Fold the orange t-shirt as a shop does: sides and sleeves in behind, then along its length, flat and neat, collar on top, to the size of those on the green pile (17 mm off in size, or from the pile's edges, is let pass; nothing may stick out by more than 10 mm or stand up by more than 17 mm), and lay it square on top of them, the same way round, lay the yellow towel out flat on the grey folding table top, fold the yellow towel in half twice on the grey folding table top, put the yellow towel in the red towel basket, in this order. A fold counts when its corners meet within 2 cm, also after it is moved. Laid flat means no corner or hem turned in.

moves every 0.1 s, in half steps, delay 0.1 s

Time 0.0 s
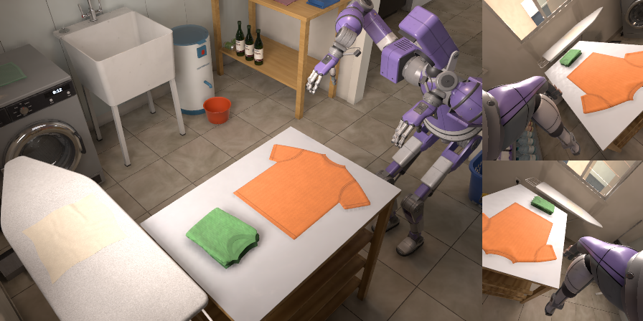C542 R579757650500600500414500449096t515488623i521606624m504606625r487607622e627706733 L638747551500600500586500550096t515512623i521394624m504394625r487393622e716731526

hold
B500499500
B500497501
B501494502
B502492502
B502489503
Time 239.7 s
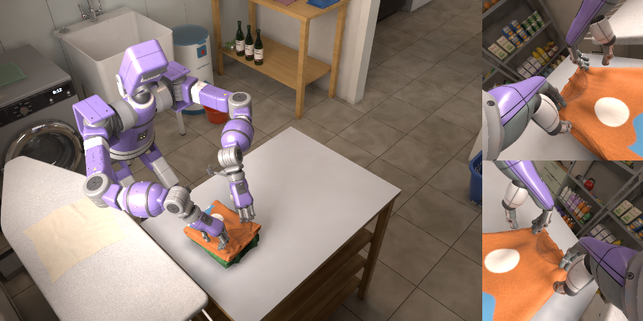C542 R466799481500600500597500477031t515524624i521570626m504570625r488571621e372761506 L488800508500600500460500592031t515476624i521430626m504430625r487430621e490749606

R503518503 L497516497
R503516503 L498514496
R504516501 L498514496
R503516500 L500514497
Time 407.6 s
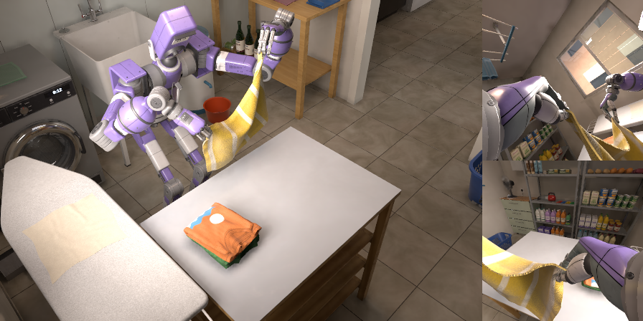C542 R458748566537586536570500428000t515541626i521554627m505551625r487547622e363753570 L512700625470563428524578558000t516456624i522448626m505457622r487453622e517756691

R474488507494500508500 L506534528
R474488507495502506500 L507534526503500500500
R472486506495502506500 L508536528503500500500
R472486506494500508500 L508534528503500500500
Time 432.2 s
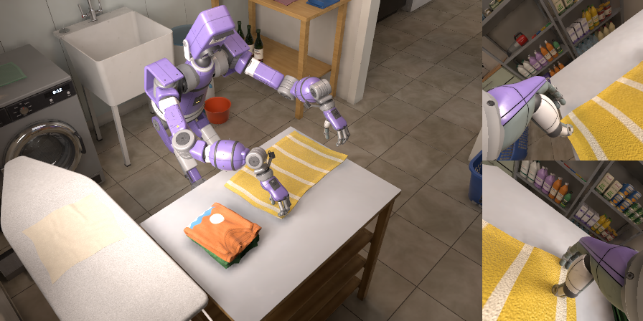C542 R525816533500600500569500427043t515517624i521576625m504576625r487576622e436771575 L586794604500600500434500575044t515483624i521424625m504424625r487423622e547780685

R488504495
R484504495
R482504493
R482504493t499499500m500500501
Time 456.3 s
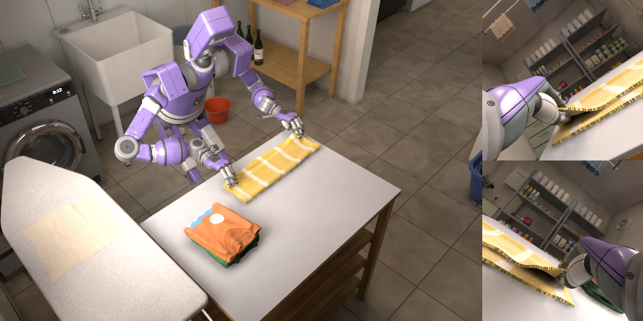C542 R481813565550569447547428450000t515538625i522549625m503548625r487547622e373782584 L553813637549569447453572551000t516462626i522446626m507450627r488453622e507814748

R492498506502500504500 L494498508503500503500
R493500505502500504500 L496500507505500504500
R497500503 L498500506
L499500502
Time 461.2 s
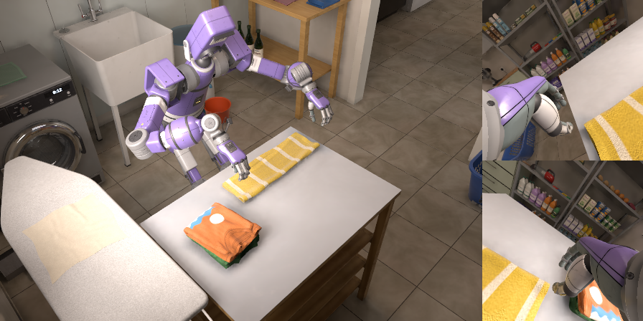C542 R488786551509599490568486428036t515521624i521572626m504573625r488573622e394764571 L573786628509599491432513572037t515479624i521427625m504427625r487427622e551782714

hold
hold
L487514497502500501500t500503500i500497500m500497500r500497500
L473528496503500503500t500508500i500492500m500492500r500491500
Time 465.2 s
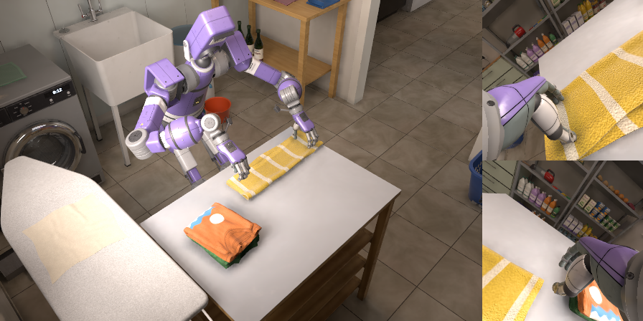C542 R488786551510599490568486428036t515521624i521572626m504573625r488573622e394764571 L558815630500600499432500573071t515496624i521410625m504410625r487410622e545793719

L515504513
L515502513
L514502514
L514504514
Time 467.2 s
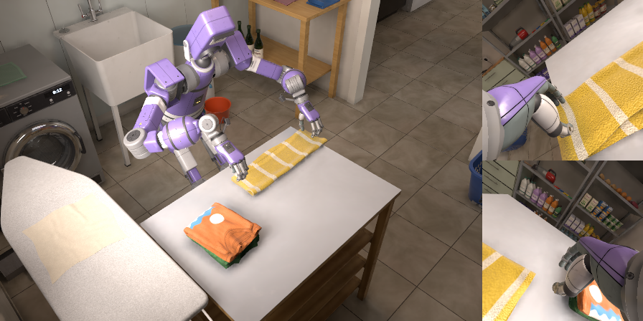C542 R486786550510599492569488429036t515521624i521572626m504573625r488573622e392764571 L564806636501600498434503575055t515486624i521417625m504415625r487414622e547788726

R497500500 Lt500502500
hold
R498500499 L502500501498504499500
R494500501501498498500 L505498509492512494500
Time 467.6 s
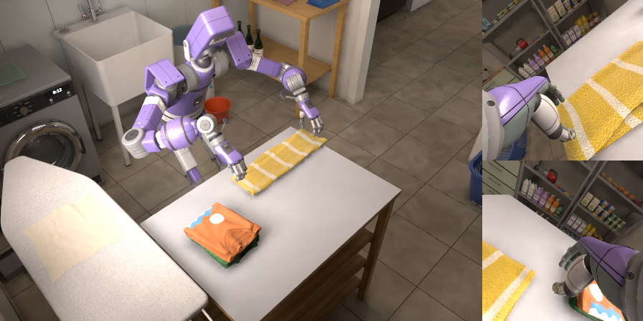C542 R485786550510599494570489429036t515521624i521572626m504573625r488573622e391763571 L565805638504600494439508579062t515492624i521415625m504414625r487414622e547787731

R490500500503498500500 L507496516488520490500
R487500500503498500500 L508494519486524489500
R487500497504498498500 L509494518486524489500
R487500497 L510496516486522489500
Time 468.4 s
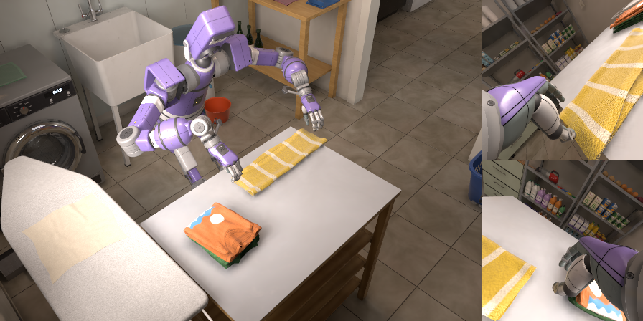C542 R481786550512599499572491431036t515521624i521572626m504573625r488573622e385762573 L569803643514595472469531590062t515492624i521415625m504414625r487414622e542776752

R486500499 L510496516485524490500
R488500498503498500500 L510496516485524490500
R490500500506498499500 L509496518486522489500
R488500498 L510496516488520490500e497468510
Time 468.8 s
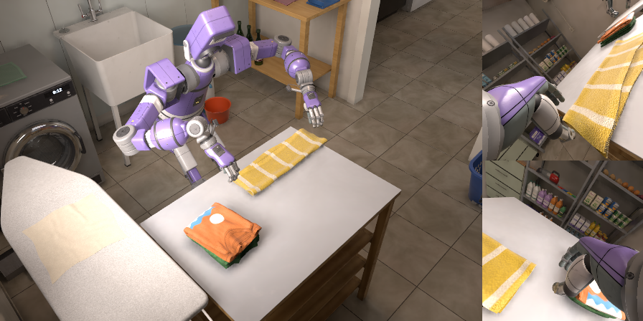C542 R478786550512599501573492432036t515521624i521572626m504573625r488573622e382762574 L571802647515590460488542590062t515492624i521415625m504414625r487414622e541763759

R487500497503498500500 L514498514488520490500e488526508
R487502497504498498500 L513506516484520495500
R487502497504498498500 L510514519479522501500
R484500497504498498500 L509518518475522503500
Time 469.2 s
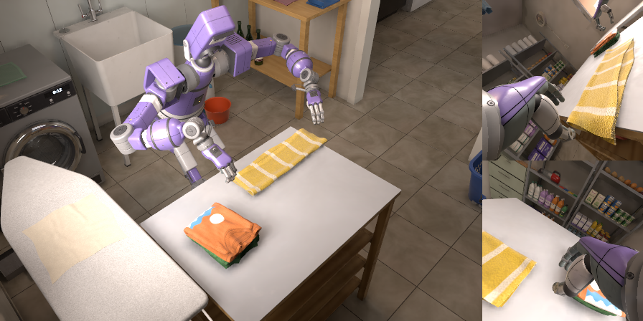C542 R475786549513599505573493432036t515521624i521572626m504573625r488573622e379760575 L574802650514584448505552585062t515492624i521415625m504414625r487414622e538767761

R484498497506498499500 L510520516475522503500
R483500496506498499500 L510520516477522502500
R484500497504498498500 L509520515477522502500
R484500497504496498500 L509522515477522502500
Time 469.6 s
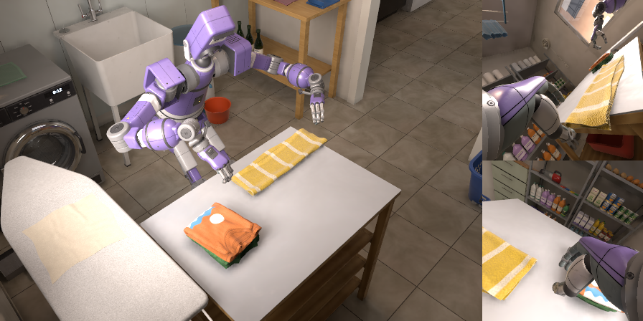C542 R472786549514599508574495433036t515521624i521572626m504573625r488573622e375759576 L575805653504575434515565574062t515492624i521415625m504414625r487414622e531791755

R483500496506496499500 L510522516477522502500
R485500496506498499500 L511520514477522502500
R485500496506498499500 L511520514477522502500
R484500497507498498500 L510520513479522504500
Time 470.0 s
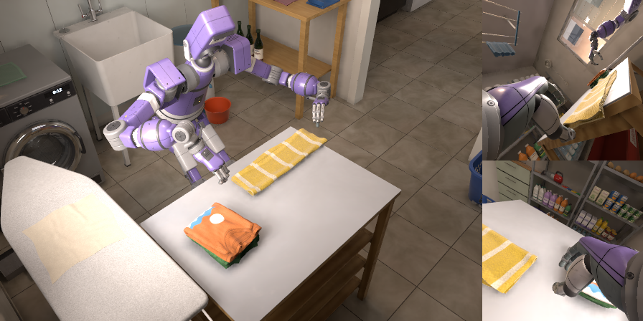C542 R468786548515598512576497435036t515521624i521572626m504573625r488573622e372758578 L577810656488559420526579555062t515492624i521415625m504414625r487414622e531800745

R483500496 L508522512479522504500
R485500496504498498500 L503524503482520506500
R488502495506496499500 L498526490484516510500
R488502495506498499500 L495528483486514511500
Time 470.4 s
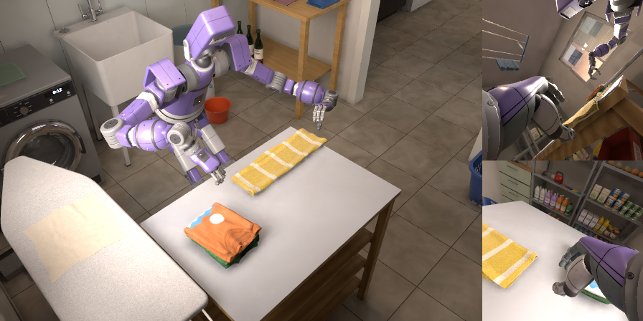C542 R465786548516597516577498436036t515521624i521572626m504573625r488573622e369757579 L578814658474545415531588537062t515492624i521415625m504414625r487414622e535801732

R488500495504498498500 L495528483488512511500
R491498498 L496516489493508505500
R497500500503500500500 L500504497499504502500
hold
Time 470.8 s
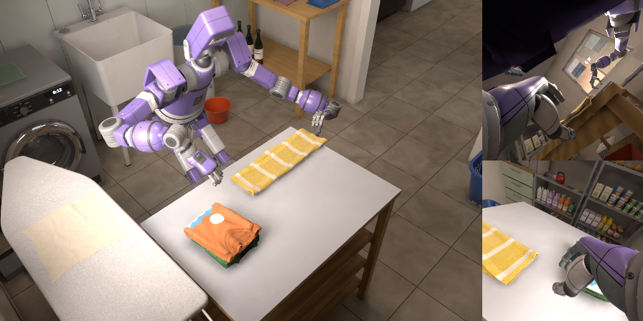C542 R463786547516597520578500437036t515521624i521572626m504573625r488573622e368756580 L577818655463534414527593525062t515492624i521415625m504414625r487414622e539801719

R501500498500500500500
hold
R500500500
hold
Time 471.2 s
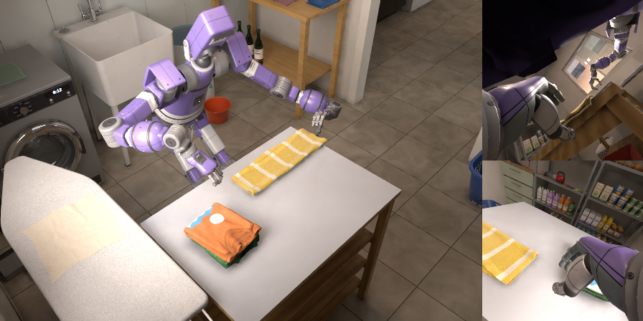C542 R463786547516597520578500437036t515521624i521572626m504573625r488573622e368756580 L577818655463535414527593526062t515492624i521415625m504414625r487414622e539800719

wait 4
R499500502
hold
hold
hold
L497502495t500494500i500506500m500505500r500506500
L493504489t500489500i500512500m500511500r500511500
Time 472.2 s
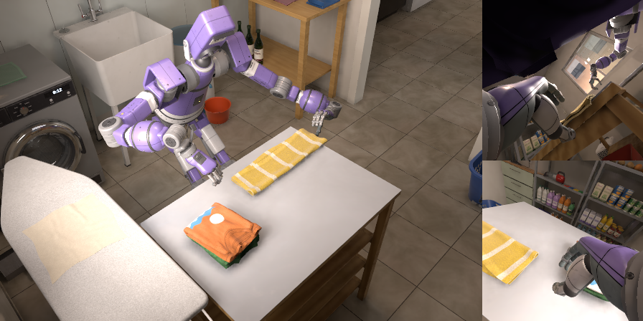C542 R462786547516597520578500437036t515521624i521572626m504573625r488573622e368756580 L577818655463535414527593526062t515492624i521415625m504414625r487414622e539800719

L493504486t500488500i500512500m500512500r500512500
L495502488t500494500i500503500r500507500
L495502488t500492499i500504500m500502500r500506500
L495502488t500501500i500502500m500502500r500502500
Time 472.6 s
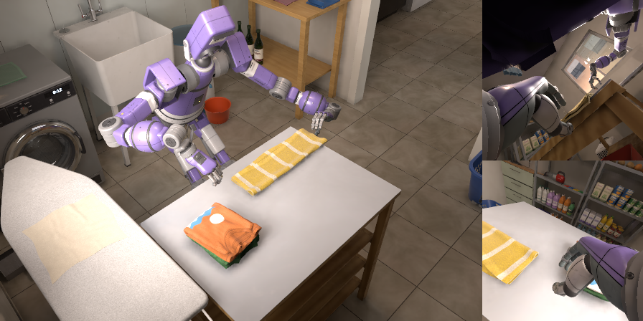C542 R462786547516597520578500437036t515521624i521572626m504573625r488573622e368756580 L575819652463535414527593526039t515480625i521426625m504426625r487426622e538801718

L493502489t500499500i500502500m500501500r500502500
L492502488t501488498i500506499m500505499r500501500
L493502486t500499500i500502500m500502500
L491502485t500495499i500503500m500502500
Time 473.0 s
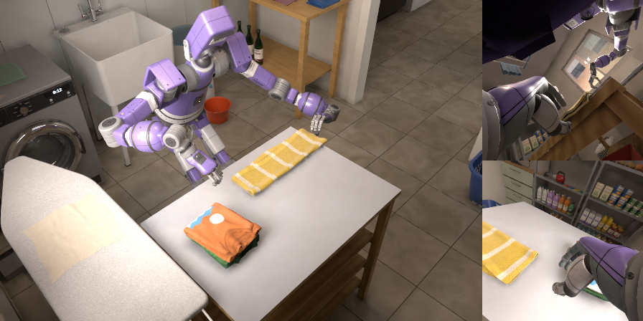C542 R463786547516597520578500437036t515521624i521572626m504573625r488573622e368756580 L574819650463535414527593526031t515476624i521430625m504429625r487429622e537803718

L490500487t499504501i500499501m500500501
L490500487
L491500485
L491500485e495504506
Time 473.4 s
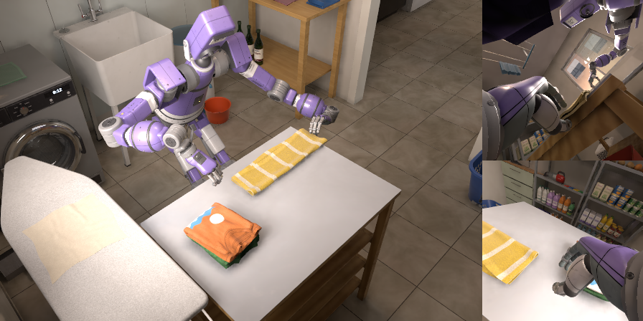C542 R462786547516597520578500437036t515521624i521572626m504573625r488573622e368756580 L572820647463535414527593526029t515475624i521431626m504430626r487429622e536804718

L491500485t500501500
L492498488
L494490492
L497484497
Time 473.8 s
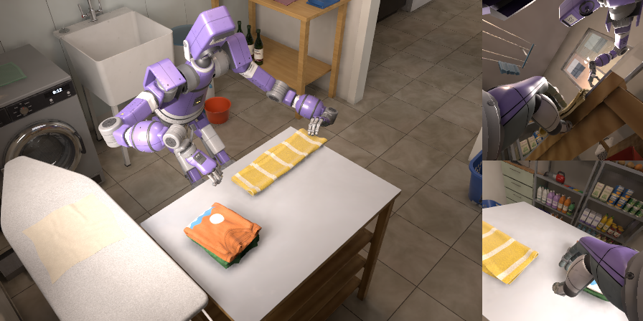C542 R463786547516597520578500437036t515521624i521572626m504573625r488573622e368756580 L570819644463535414527593526031t515476624i521430626m504430626r487429622e535805718

L500480500
L500478500
L500478500
L500480500
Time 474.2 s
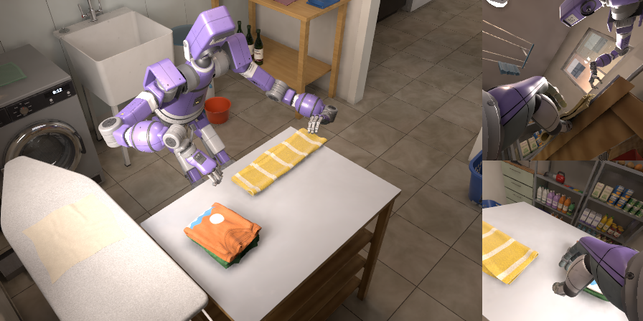C542 R463786547516597520578500437036t515521624i521572626m504573625r488573622e368756580 L570815643463535414527593526031t515476624i521430626m504430626r487429622e534806720

L500488500
hold
hold
L498502499t500497500i500504500m500504500r500503500
L498504499t500495500i500507500m500506500r500505500
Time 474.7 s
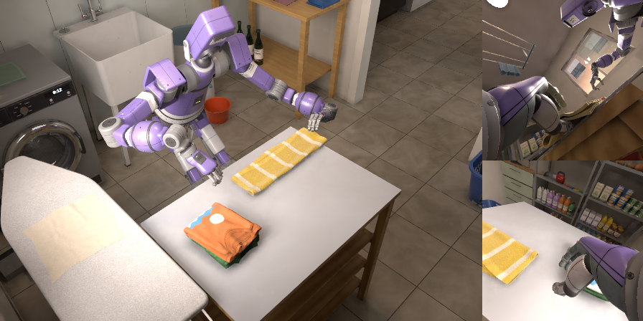C542 R463786547516597520578500437036t515521624i521572626m504573625r488573622e368756580 L570813643463535414527593526031t515476624i521430626m504430626r487429622e534806721

L500506497t500495500i500507500m500506500r500505500
Lt500495500i500507500m500506500r500505500
L498504499t500496500i500507500m500506500r500505500
L498504499t500496500i500507500m500506500r500505500
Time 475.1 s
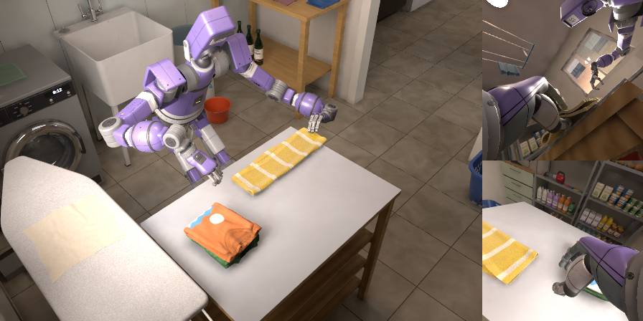C542 R462786547516597520578500437036t515521624i521572626m504573625r488573622e368756580 L569813643463535414527593526020t515472624i521437626m504436626r487434622e534806721

L498504499t500496500i500507499m500506499r500505500
L500504500t500495500i500507499m500506499r500505500
L500506500t500495500i500506499m500506500r500505500
L500504497t500494500i500506499m500505500r500505500
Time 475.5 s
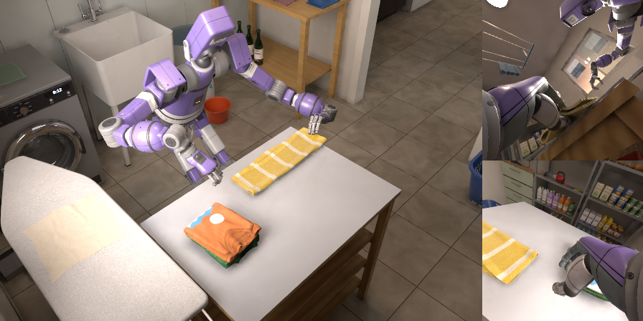C542 R462786547516597520578500437036t515521624i521572626m504573625r488573622e368756580 L569814643463535414527593526006t515467625i521447626m504445625r487442622e534806720

L500504497t500493499i500506498m500506499r500505500
Lt500496499i500504499m500502499r500506500
L498504499t501484495i499510496m501506497r500507500
Lt502472488i497518492m501509495
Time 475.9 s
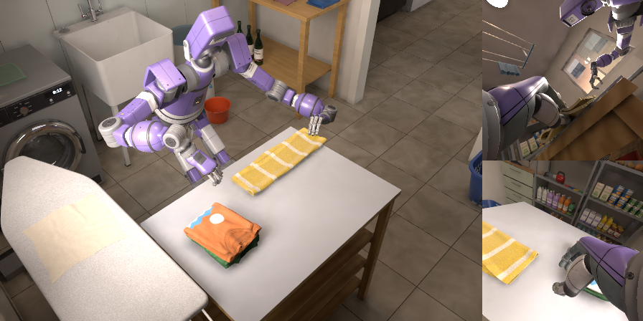C542 R462786547516597520578500437036t515521624i521572626m504573625r488573622e368756580 L569815642463535414527593526003t515465625i522447626m504448626r487448622e534806720

Lt504462481i497524489m501513494
Li495522489
Lt504462481m501513493
Li497523489
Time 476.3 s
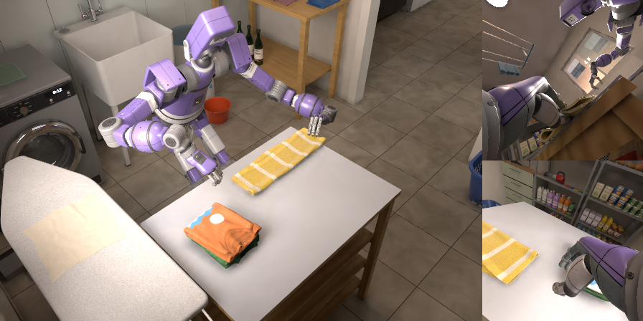C542 R462786547516597520578500437036t515521624i521572626m504573625r488573622e368756580 L569815642463535414527593526000t515464625i522449626m503449626r487453622e534806720

Lt505465484i498522490m503511494
Lt504473489i498518493m503509496
Lt503480493i499513495m503507497
hold
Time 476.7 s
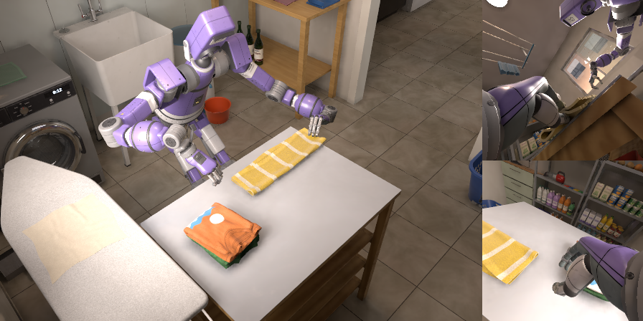C542 R462786547516597520578500437036t515521624i521572626m504573625r488573622e368756580 L569815642463535414527593526000t514464625i522449626m503449626r487453622e534806720

L500500500501500498500t503473489i497516493m502509495
L497488497504500495500t504470487i498518492m501511494
L494474492506500492500t504468486i499519491
L492466491508500491500t504475491i502515494m500509496
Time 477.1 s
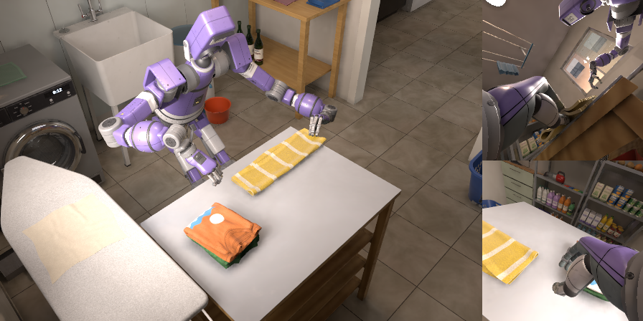C542 R463786547516597520578500437036t515521624i521572626m504573625r488573622e368756580 L569814642463536414529592527001t513464625i518449625m504449626r487453622e534806721

L492464491508500491500t503479493i500513495m501508497e504490527
L492464494509500492500m501508496e507486526
R502500501 L491466492509500492500e506488521
L487462487508500491500e506488518
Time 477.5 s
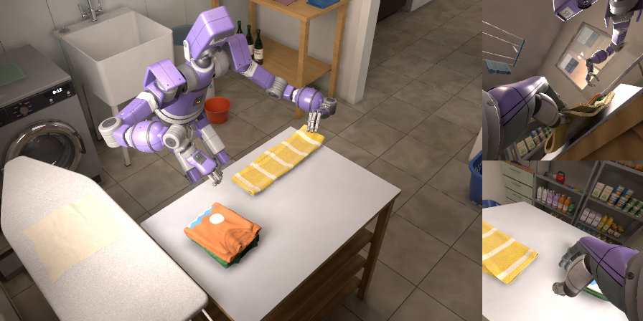C542 R463786547516597520578500437036t515521624i521572626m504573625r488573622e368756580 L567807640466545417535588533001t514464625i521448626m504448627r487453622e535804726

L481458482510500488500
L478456479510500488500
L480458481510500488500
L481458479512500489500
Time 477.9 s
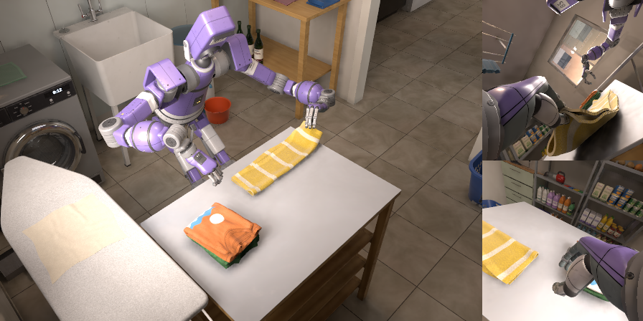C542 R463786547516597520578500437036t515521624i521572626m504573625r488573622e368756580 L564799637470553421542582539001t514464625i521448626m503449627r487453622e537801730

L481456479512500489500
L478456479510500488500
L478458479511500486500
L473462476511500486500
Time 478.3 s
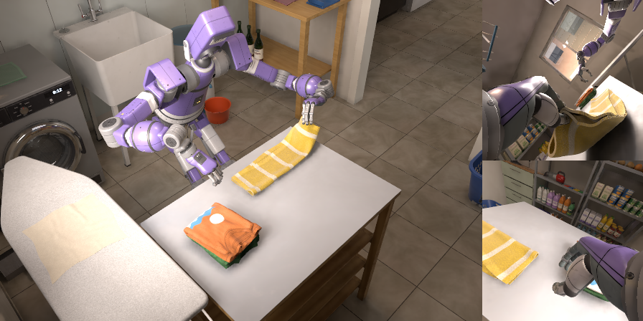C542 R463786547516597520578500437036t515521624i521572626m504573625r488573622e368756580 L559790632476563426549574546001t514464625i521448626m503449627r487453622e541796731

L468466469513500487500e522468495
L465470467513500487500
L465470467513500485500t503477491i499514494
L465470467513500485500t503478493i499513495
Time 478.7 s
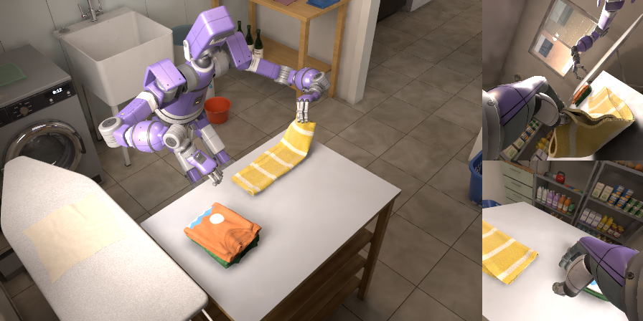C542 R463786547516597520578500437036t515521624i521572626m504573625r488573622e368756580 L553783626482572433556563553001t514465625i521448626m503449627r487453622e545789729

L465470467513500487500t503477492i499514495m501508496
L465470467513500487500t503479493
L465472467511500486500
L465480467511500486500
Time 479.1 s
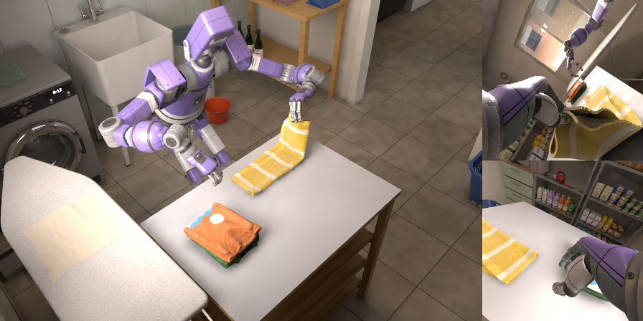C542 R463787547516597520578500437036t515521624i521572626m504573625r488573622e368756580 L546777619491580441563551559001t514465626i520449626m503449627r487453622e550783722

L467490468510500488500
L467494468510500488500
L468496469512500489500
L467496468512500489500
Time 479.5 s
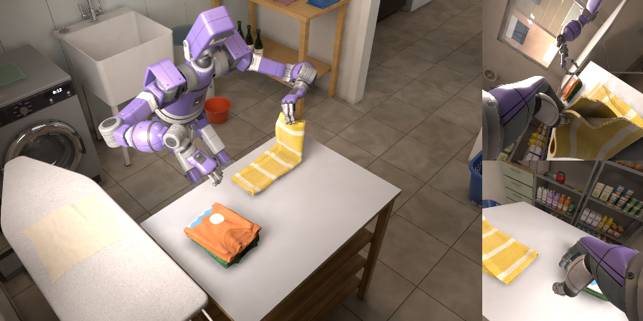C542 R463787547516597520578500437036t515521624i521572626m504573625r488573622e368756580 L539774612499585448567539563001t514465626i520449626m503449627r487453622e553779713

L465496467510500488500
L467496468510500488500
L468496469510500488500
L468496469510500488500
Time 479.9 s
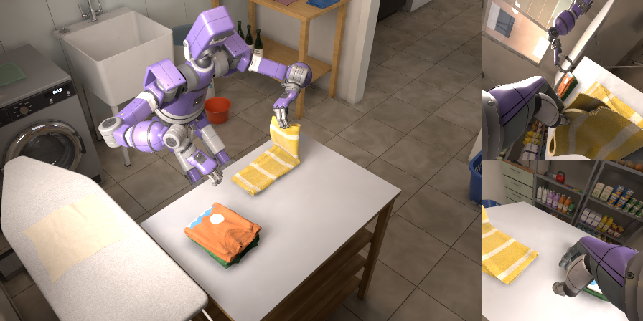C542 R463786547516597520578500437036t515521624i521572626m504573625r488573622e368756580 L532773605507589455570527566001t514465626i520449626m503449627r487453622e553775702

L467496468512500489500
L466502469512500489500e495476452
L469510472509500489500e495480459
L472514472508500491500
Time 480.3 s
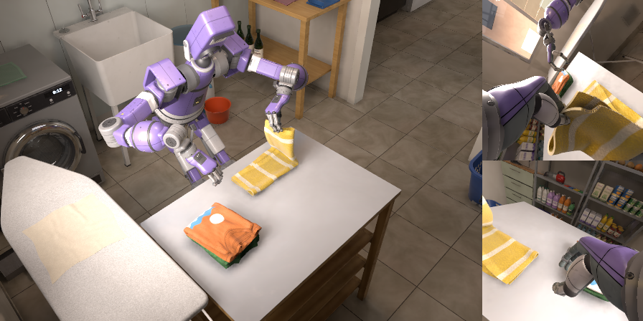C542 R463786547516597520578500437036t515521624i521572626m504573625r488573622e368756580 L525773598515592463572515568001t514465626i520450626m503450626r487453622e553770691

L470514470508500491500
L470514470509500489500
L470514470509500489500
L469514472510500490500
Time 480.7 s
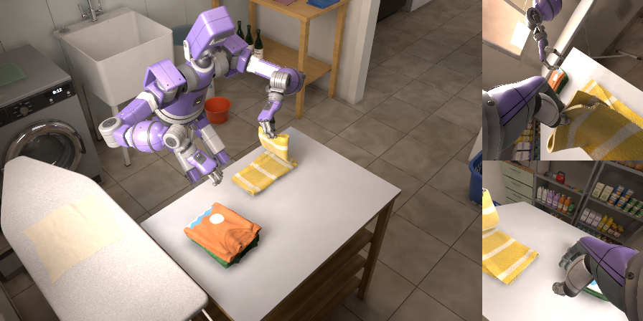C542 R463786547516597520578500437036t515521624i521572626m504573625r488573622e368756580 L519776593521592468573507568001t514466626i520450626m504450626r487453622e550768682

L469514472510500490500
L472514472509500489500
L472514472508500491500
L475520477506500492500
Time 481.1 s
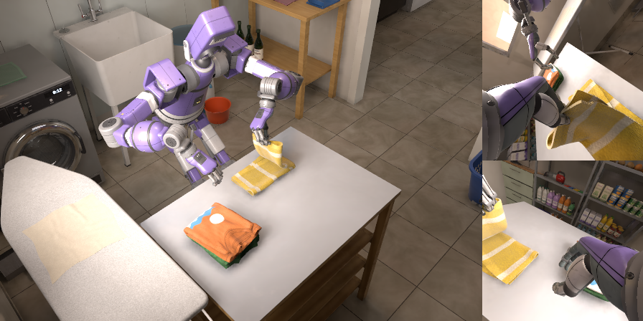C542 R463786547516597520578500437036t515521624i521572626m504573625r488573622e368756580 L512780586530593476573494568001t514466626i520450626m504450626r487453622e546765672

L478524479506500492500
L481526482506500492500
L481526482506500492500t502477492
L480526481506500492500
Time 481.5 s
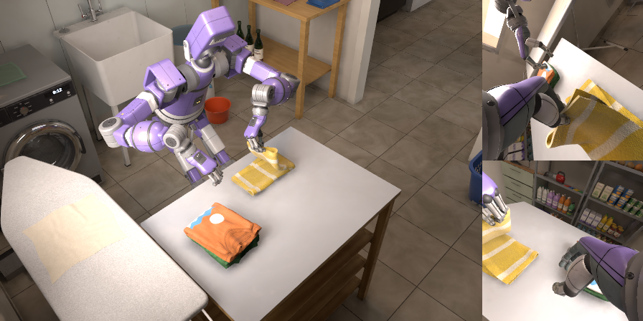C542 R463786547516597520578500437036t515521624i521572626m504573625r488573622e368756580 L508785582535592481572486568001t514466626i520450626m504450626r487453622e541764665

L481526482506500492500
L481526482506500492500
L481526482508500494500
L481526482508500494500
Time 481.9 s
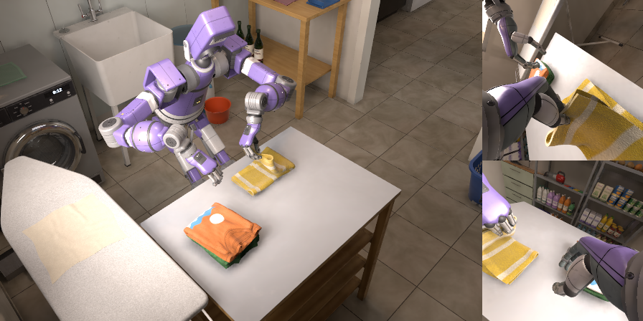C542 R463786547516597520578500437036t515521624i521572626m504573625r488573622e368756580 L504790578540590486571479567001t514466626i520450626m504450626r487453622e536764659

L481526482506502492500
L489514488
L497504497
hold
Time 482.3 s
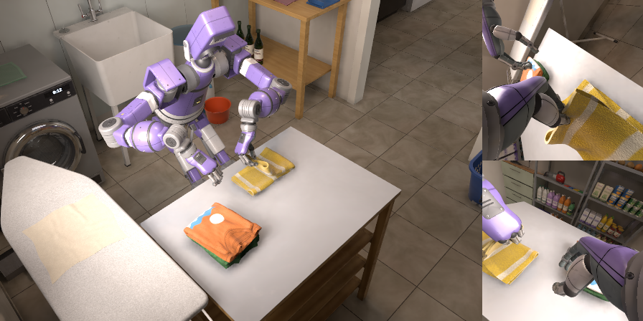C542 R463787547516597520578500437036t515521624i521572626m504573625r488573622e368756580 L500795574544589490570472566001t514466626i520450626m504450626r487453622e532764655

hold
hold
hold
L494510495504500495500
L489520491506500492500
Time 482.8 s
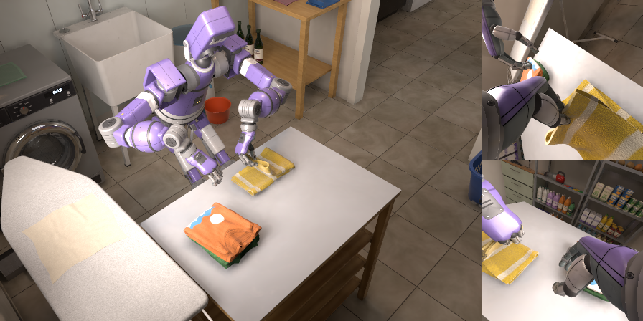C542 R463786547516597520578500437036t515521624i521572626m504573625r488573622e368756580 L500795575544589490570473566001t514466626i520450626m504450626r487453622e532764655

L485522487508500491500
L487522487509500492500
L487524487509500492500e475488480
L487524487506500492500e476484478
